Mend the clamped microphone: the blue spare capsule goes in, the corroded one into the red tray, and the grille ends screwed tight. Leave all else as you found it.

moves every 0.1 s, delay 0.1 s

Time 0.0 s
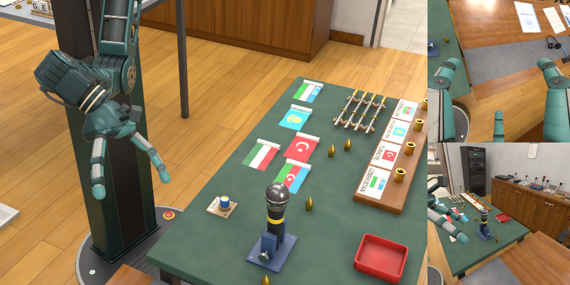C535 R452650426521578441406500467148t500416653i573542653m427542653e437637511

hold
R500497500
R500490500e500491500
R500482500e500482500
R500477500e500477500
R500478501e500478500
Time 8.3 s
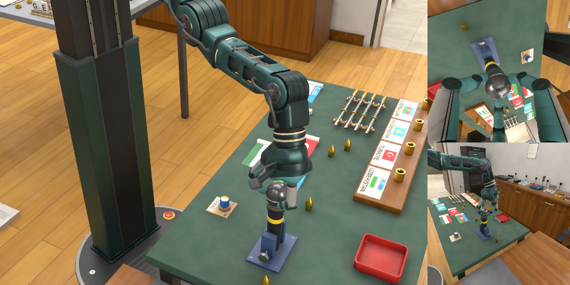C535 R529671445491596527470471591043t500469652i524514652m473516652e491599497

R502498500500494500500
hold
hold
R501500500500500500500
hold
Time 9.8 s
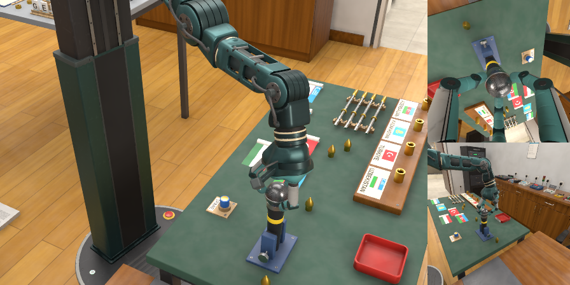C535 R529671445495596528481472594050t500466652i528516653m471517652e491599497

R497501500500557500500t500495500i507504499
R498500501500558501500t500499500i505503500
R498500501500558501500i502501500
R499500502500557500500
R499500502500558500500
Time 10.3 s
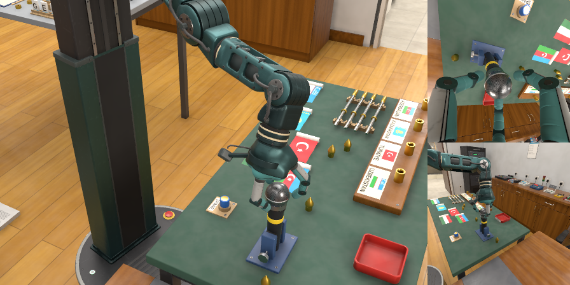C535 R529671445521596519572472564061t500461652i534520652m467519652e491599497

R499500502500558500500
R500499502500557500500
R500500502501557500500
R501500502501557500500
R501500501500558500500
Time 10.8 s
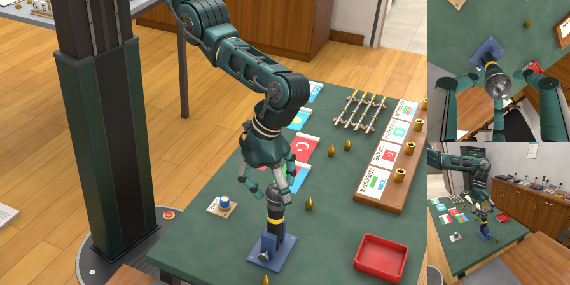C535 R529671445527596491591471469061t500461652i534520652m467519652e491598497

R501500502500557500500
R501500501500557500500
R501500501500558500500
R501500500500558500500
R501500500500557499500
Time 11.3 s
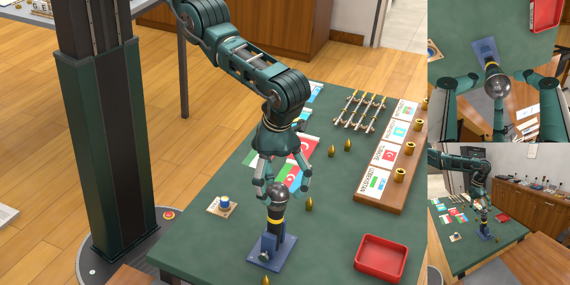C535 R529671445505596472517471406061t500461652i534520652m467519652e491598497

R501500499500558499500
R501500499500558500500
R501499498500558500500
R502500498500558499500
R501501498500557499500
